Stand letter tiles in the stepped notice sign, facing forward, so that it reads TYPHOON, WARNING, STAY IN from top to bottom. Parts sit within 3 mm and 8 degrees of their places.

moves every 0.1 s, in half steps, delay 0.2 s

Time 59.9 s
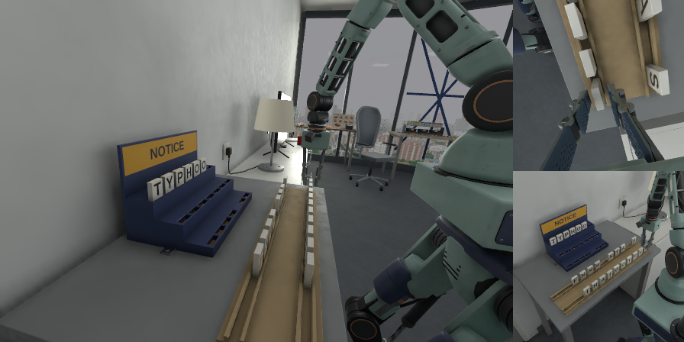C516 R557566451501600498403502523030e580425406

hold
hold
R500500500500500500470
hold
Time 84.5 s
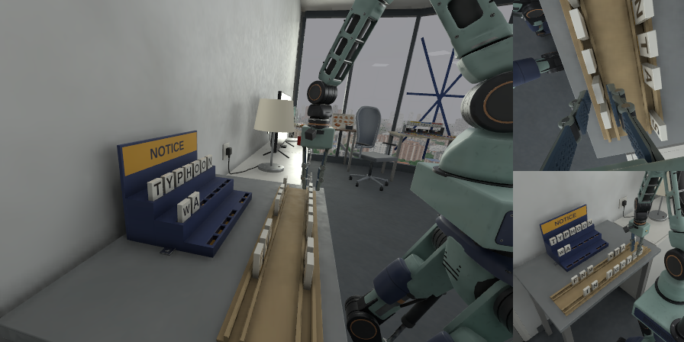C516 R551561425502600498403502523030e579417391

R500516500
hold
R500502500
R500500500500500500470
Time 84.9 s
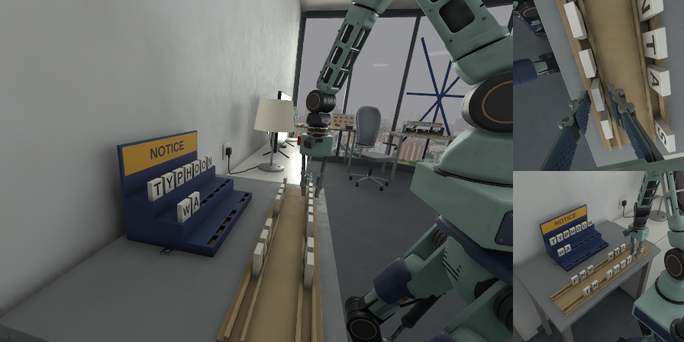C516 R551566425502600498403502523030e577420393

hold
hold
hold
hold
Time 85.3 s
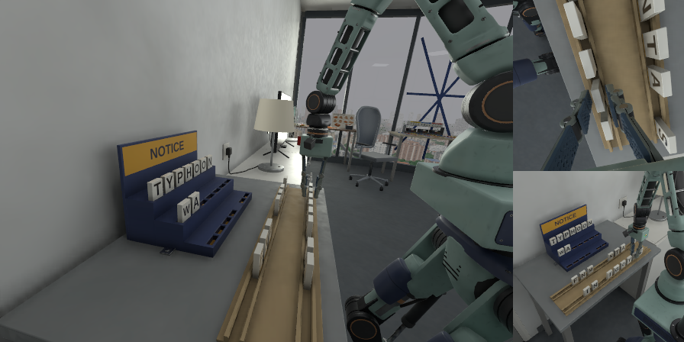C516 R551566425502600498403502523015e577420393

hold
hold
hold
R500476500
R500450500
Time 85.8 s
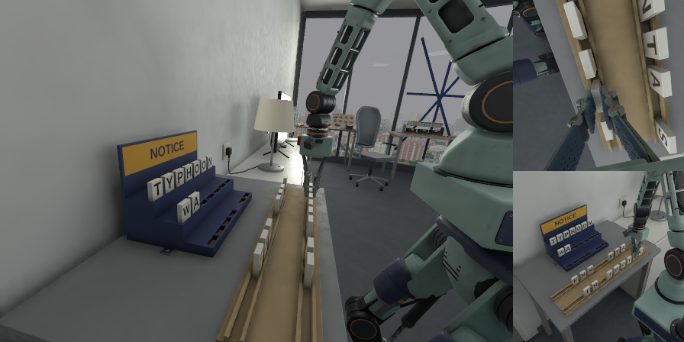C516 R551566425502600498403502523011e577420393

R500428500e536466458
R497420499e541466454
R480428489
R461444480
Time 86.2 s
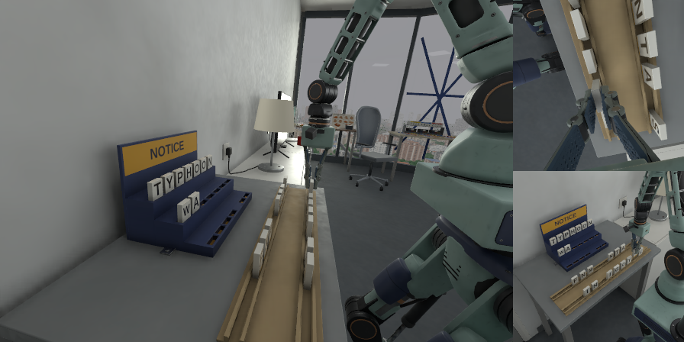C516 R551554425501600498403501523011e585413385

R436462469
R417470460
R410476454
R409480452
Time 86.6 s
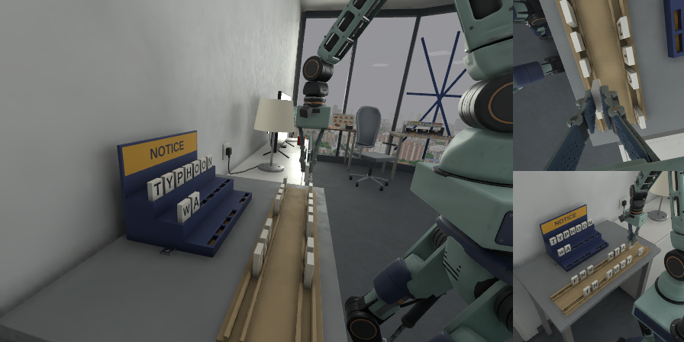C516 R541543420502600498403502523011e585411379

R409486452
R408488453499500503500
R405490452
R408490453
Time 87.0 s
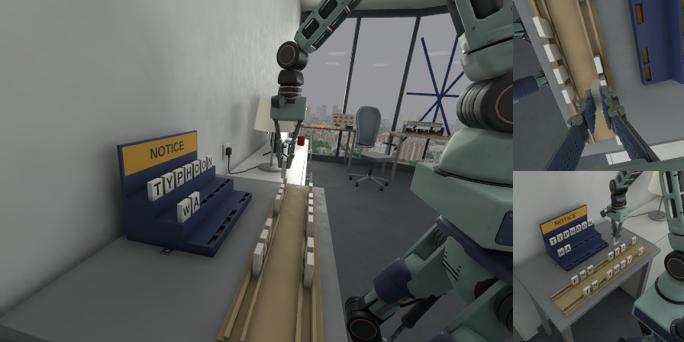C516 R521539409502600498403503523011e577414376

R408492453
R409494452
R410498454
R408498453e447540477
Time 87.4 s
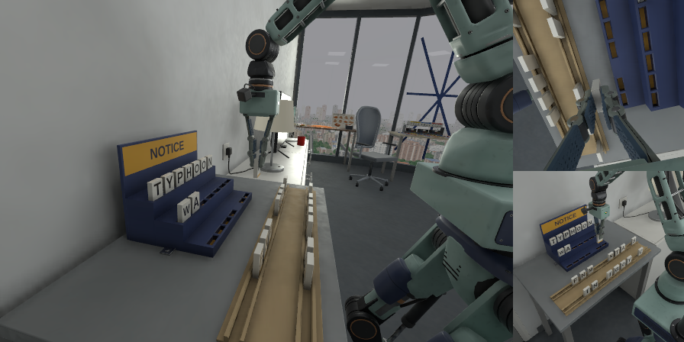C516 R501537398502600498403502523011e567420373

R410502454
R413504455
R430510465
R452512475
